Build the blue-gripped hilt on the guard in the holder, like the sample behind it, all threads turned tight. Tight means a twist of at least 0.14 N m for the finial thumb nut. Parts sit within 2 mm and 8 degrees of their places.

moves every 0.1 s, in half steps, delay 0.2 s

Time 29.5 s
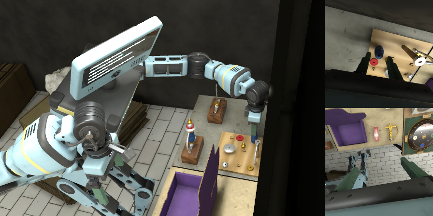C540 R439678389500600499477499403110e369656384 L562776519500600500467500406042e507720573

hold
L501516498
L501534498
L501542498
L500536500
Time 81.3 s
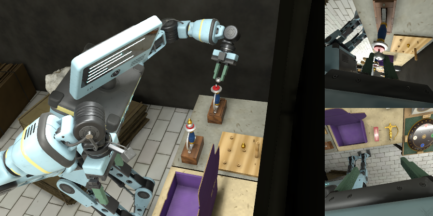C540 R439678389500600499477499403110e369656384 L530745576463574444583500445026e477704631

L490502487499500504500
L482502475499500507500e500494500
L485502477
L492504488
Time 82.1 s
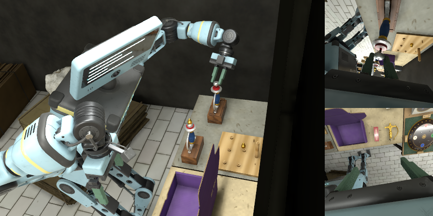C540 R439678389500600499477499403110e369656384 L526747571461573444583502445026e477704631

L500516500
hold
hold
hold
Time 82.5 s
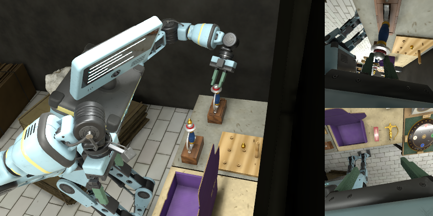C540 R439678389500600499477499403110e369656384 L526750571461573444583503445026e477705631

L500502500
L500506500
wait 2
L500504500502500501510
hold
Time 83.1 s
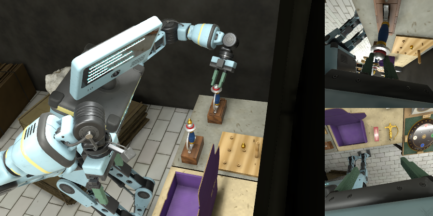C540 R439678389500600499477499403110e369656384 L527751571461573444583502445026e477705631

hold
hold
L498500499500500500495
L501480493
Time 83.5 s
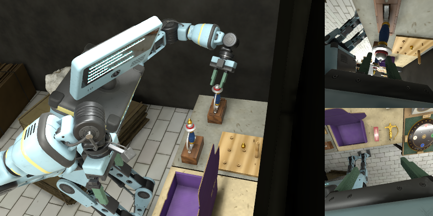C540 R439678389500600499477499403110e369656384 L527751571461573444583502445036e477705631

L505462481503498500500
L515476460511488493500
L523506441520480488500
L529530428524476486500
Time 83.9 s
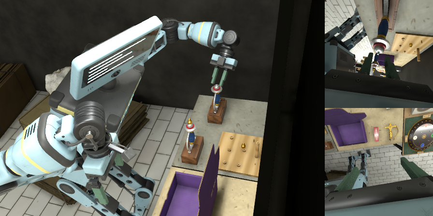C540 R439678389500600499477499403110e369656384 L528746567464576445586503448031e478703630

L531540422526474485500e531482469
L531544419527474486500
L531542422527476489500
L530544423527476489500
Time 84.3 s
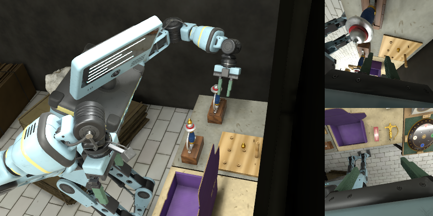C540 R439678389500600499477499403110e369656384 L535753550482588456594502465031e485700623

L530544423526474490500
L528542422528474492500
L527542424529476493500
L526544425529476493500e546488390
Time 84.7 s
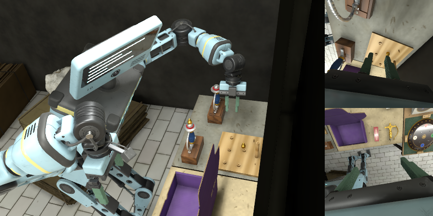C540 R439678389500600499477499403110e369656384 L541763534494596473599502484031e497698607

L525548429528474494500e538494388
L523550438527476496500e530506388
L518556447524480499500e521520396
L513556462513488500500e513526425
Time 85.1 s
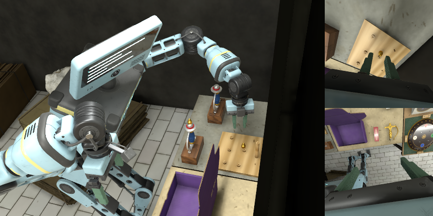C540 R439678389500600499477499403110e369656384 L547774518500600494600500503031e506697583

L506554477e506530461
L502534491
L501514498
hold
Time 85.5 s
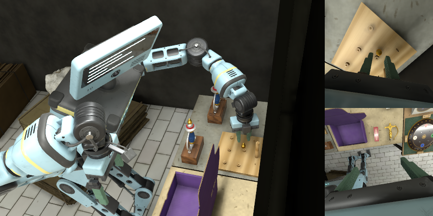C540 R439678389500600499477499403110e369656384 L549784512499600500600501508031e508703572

L500502500501500498500
L500500500
L500500500500500500500
L500502500
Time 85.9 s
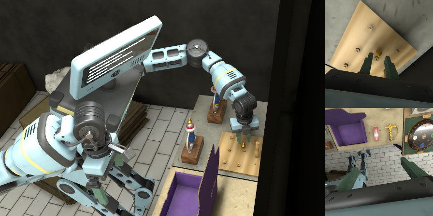C540 R439678389500600499477499403110e369656384 L549785512500600500600500508031e508703571

L500516500
L500532500
L499540502
L500536500
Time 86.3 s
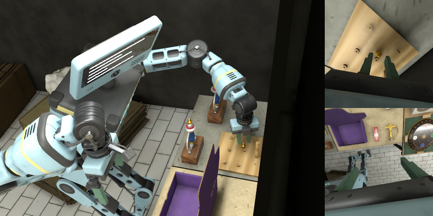C540 R439678389500600499477499403110e369656384 L549788512500600500600500508031e508705571

L500522500
hold
hold
L500500500500500500480
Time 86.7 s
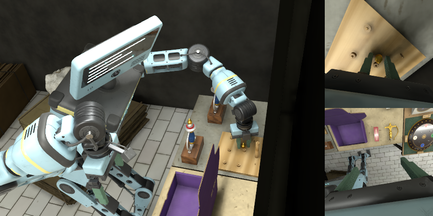C540 R439678389500600499477499403110e369656384 L549793512500600500600500508031e508708570

hold
hold
hold
hold
hold
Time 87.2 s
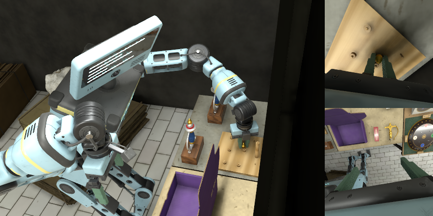C540 R439678389500600499477499403110e369656384 L549793512500600500600500508019e508708570

L499478502
L498454506
L493436528500498500500
L482434553e490448562
L477434569500496500500
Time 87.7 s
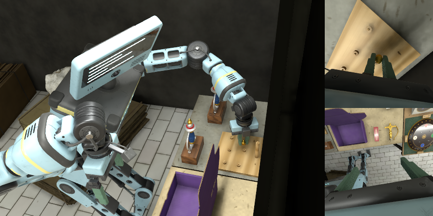C540 R439678389500600499477499403110e369656384 L548785515500600500600500508019e507703574

L473440574
L474440575500496503500
L474440575500494503500
L474440575500494500500e462466578
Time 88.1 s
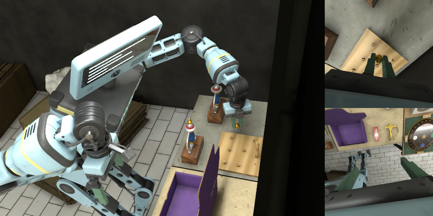C540 R439678389500600499477499403110e369656384 L542771530500600500599500511019e503693592

L474440575500496500500e459466572
L474440575502496501500
L474442575502496501500
L476440576502496501500
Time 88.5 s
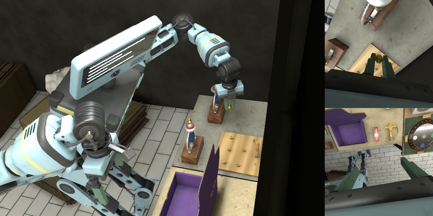C540 R439678389500600499477499403110e369656384 L536756549500600500599500515019e494687609

L476442576502496501500
L472454581500496500500
L472470581
L478490567502498501500e456528550
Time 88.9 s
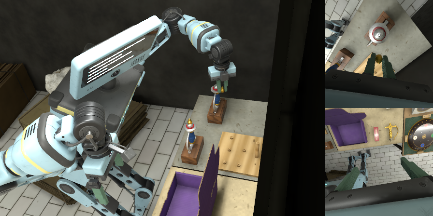C540 R439678389500600499477499403110e369656384 L531746564500600500598500518019e482687623

L482506550
L490510528
L497504513500500500500
hold
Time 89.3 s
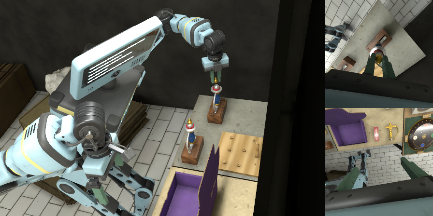C540 R439678389500600499477499403110e369656384 L526746575500600500598500519019e474692631

hold
L500500500
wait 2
L502500488
L504502480
L504504483
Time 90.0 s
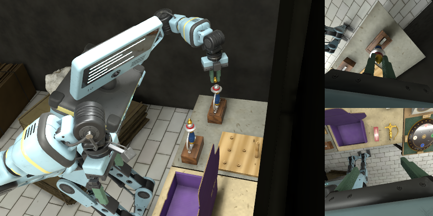C540 R439678389500600499477499403110e369656384 L526746575500600500598500519019e474692631

L502504491
L500506497
L498508499
L500508500
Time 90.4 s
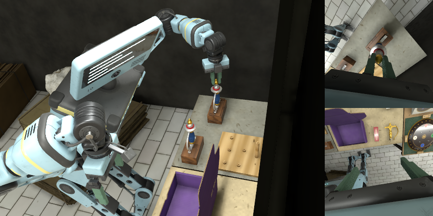C540 R439678389500600499477499403110e369656384 L527747572500600500598500519019e476691630

L501508498
hold
hold
hold
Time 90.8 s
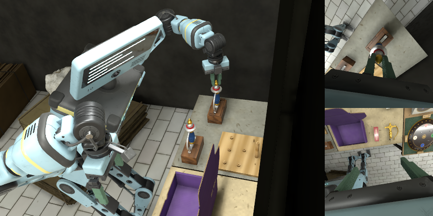C540 R439678389500600499477499403110e369656384 L527748572500600500598500519019e476692630

L500502500500544500500
L500502500500590500500
L498502499499608502500e497500503
L497502500499608502500
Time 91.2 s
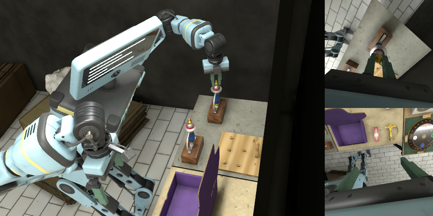C540 R439678389500600499477499403110e369656384 L527748572500600500599500486019e476693630

L497502500499606502500
L497502500499606502500
L499502502500608503500e501498498
L499502502500610503500
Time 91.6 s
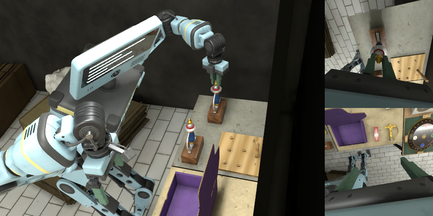C540 R439678389500600499477499403110e369656384 L527748572501600500559499419019e476694631

L500502500502608501500
L499502502500606500500
L500502503499608502500e500502500
L500502503500608503500
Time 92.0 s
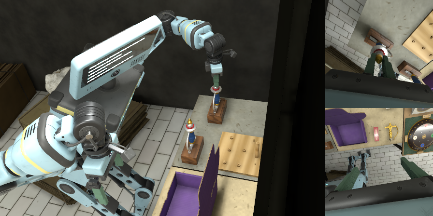C540 R439678389500600499477499403110e369656384 L527748572501600500482500402019e476694631

L502502501502606501500
L500502503500606500500e500502500
L500502503499608502500
L500502503499608502500
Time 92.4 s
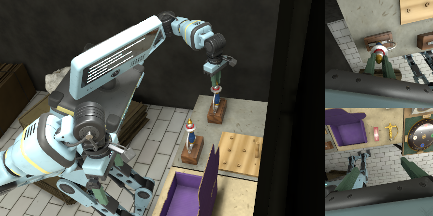C540 R439678389500600499477499403110e369656384 L527748572500600500417500445019e476694630

L500502500499608502500e501500498
L500502500500606500500
L500502500500608500500
L502502501499608502500
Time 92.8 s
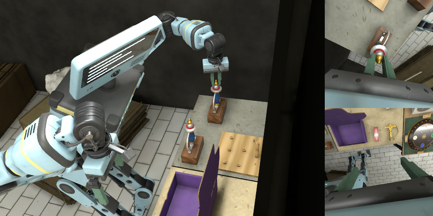C540 R439678389500600499477499403110e369656384 L527748572501600500402501522019e476695631

L502502501500608503500e501498498
L500502500502606501500
L499502502500606500500
L499502502499608502500
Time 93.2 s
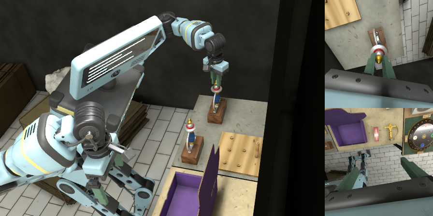C540 R439678389500600499477499403110e369656384 L527748572500600500448500586019e477696630

L502500501500606503500e501496498
L502500501502606501500
L500500500500608500500
L500500500500602500500
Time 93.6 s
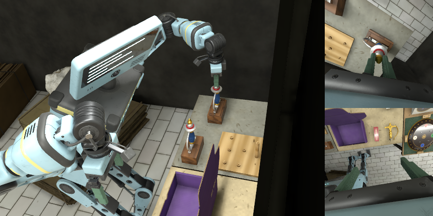C540 R439678389500600499477499403110e369656384 L527748572500600500525500597019e477696630

L500500500500562500500
L500500500500522500500
hold
hold
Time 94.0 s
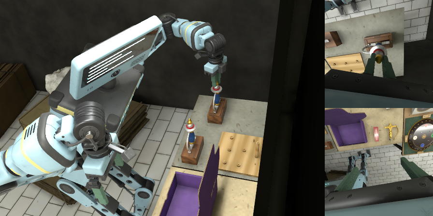C540 R439678389500600499477499403110e369656384 L527748572500600500568500574019e477697631

L500500500500500500510
L500500500500500500507
hold
hold
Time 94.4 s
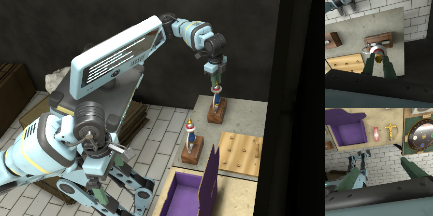C540 R439678389500600499477499403110e369656384 L527748572500600500568500573026e477697631

L500500500500492500500e500490497
L500500500500456500500
L500500500500418500500
L499500502500400500500
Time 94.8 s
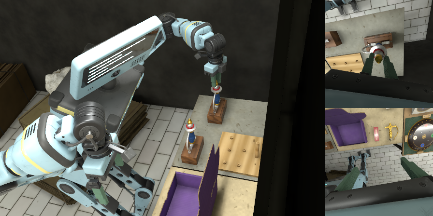C540 R439678389500600499477499403110e369656384 L527748572500600500557500582026e477696630

L499500502500396500500e501498498
L500500500500394500500
L501500498501396498500
L500502500502396501500e500492497
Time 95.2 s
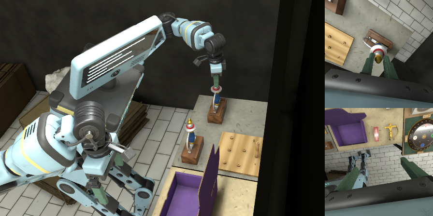C540 R439678389500600499477499403110e369655384 L527748572500600499484501599026e477696631

L500500500500396500500
L500498500501394498500
L500498500501394498500
L500500500500396500500e500496500
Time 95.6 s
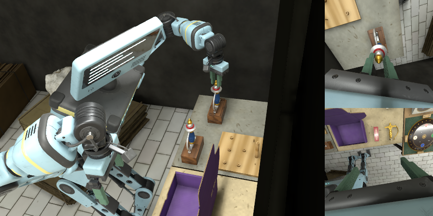C540 R439678389500600499477499403110e369656384 L527748572500600500419500559026e477695630

L500500500500396500500
L500502500500394500500
L499502502500396500500e498494499
L500498500500396500500
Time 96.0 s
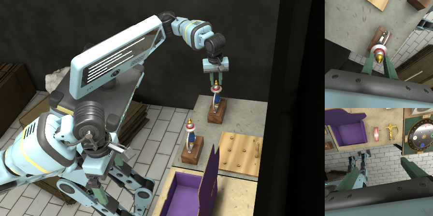C540 R439678389500600499477499403110e369656384 L527748572500600500401500484026e477695630

L498498499500396500500
L500500500500396500500
L500502500502394501500e501494498
L500500500503394500500
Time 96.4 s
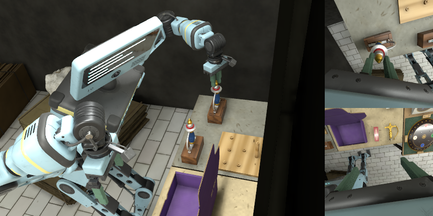C540 R439678389500600499477499403110e369656384 L527748572500600499441500419026e476695630

L500500500501396498500
L499502502500396500500e496496502
L500500500500396500500
L500498500501396498500
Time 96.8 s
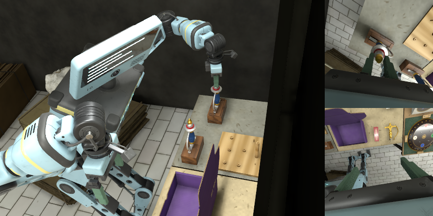C540 R439678389500600499477499403110e369656384 L527748572500600500516500401026e476693630

L501498498501394498500
L500500500500394500500e501496498
L500500500500396500500
L500500500501396498500
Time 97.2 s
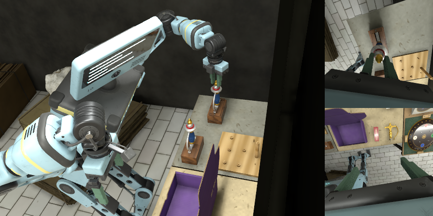C540 R439678389500600499477499403110e369656384 L527748572500600500581500442026e477693630

L499502502501402498500e498494499
L500500500500438500500
hold
hold
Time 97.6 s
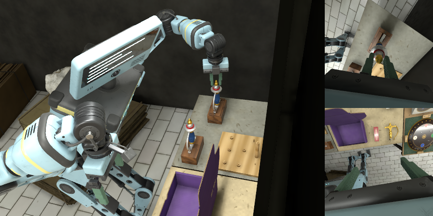C540 R439678389500600499477499403110e369656384 L527748572500600500600500503026e476692630

L500500500500500500485
hold
hold
hold
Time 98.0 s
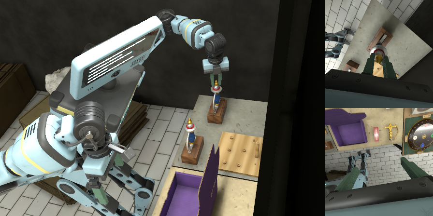C540 R439678389500600499477499403110e369656384 L527748572500600500600500504019e476692630

L500500500500508500500
L500500500500544500500
L500500500500582500500
L500500500500600500500e497500503
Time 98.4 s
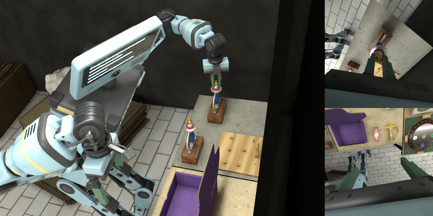C540 R439678389500600499477499403110e369656384 L527748572500600500598500482019e476692630

L500500500499604502500
L500500500499604502500
L500500500499604502500
L500500500499606502500e499500502
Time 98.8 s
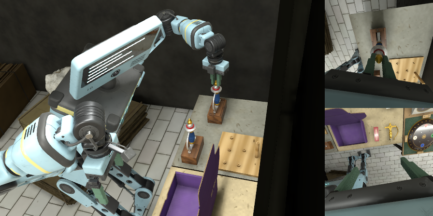C540 R439678389500600499477499403110e369656384 L527748572500600500565500424019e476693630

L500500500499606502500
L500500500499606502500
L500500500499604502500
L499500502499604502500e500502500
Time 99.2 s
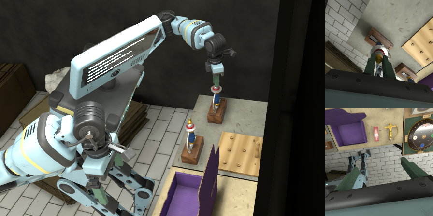C540 R439678389500600499477499403110e369656384 L527748572500600500492500400019e477694630

L499500502499604502500
L500500500499604502500e500500500
L500500500499604502500
L498500499499606502500
